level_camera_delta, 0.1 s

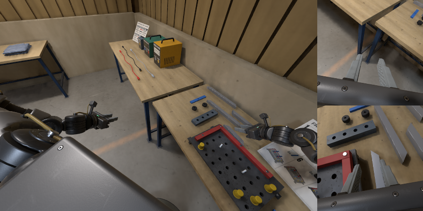R 496 619 415, -29 68 67, 92 1 39, 40. L -265 545 437, 40 62 68, 86 0 -51, 34. Base. Camera 727, 0 72 70, 100 0 0

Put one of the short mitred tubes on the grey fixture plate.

R509535508498504498500 L488499503500498500500 B500500500
